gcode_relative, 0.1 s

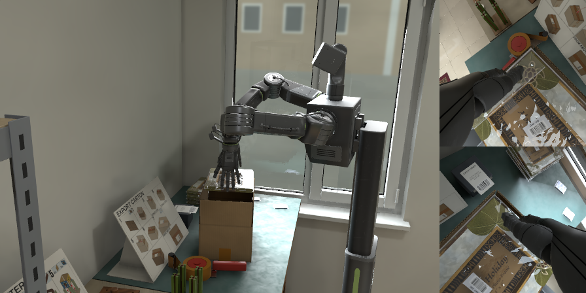R 464 64 1150, -21 59 -78, 26 -74 -62, 31, tips 58 73 73, 27 112 89, 5 121 94, -18 114 90, -39 96 78. L 428 165 1149, 21 -59 -78, 26 -74 62, 31, tips 57 -73 72, 27 -113 89, 4 -120 94, -18 -114 90, -39 -95 78. Base. Camera -203 1682 1714, 39 -88 -26, -91 -41 2

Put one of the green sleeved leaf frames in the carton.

T1 G91 G1 X1.1 Y-0.3 Z-6.6 A-0.1 B0.1 C-0.3 S16.0
T2 G91 G1 X0.9 Y0.0 Z-6.9 A0.0 B0.0 C-0.2 S15.7
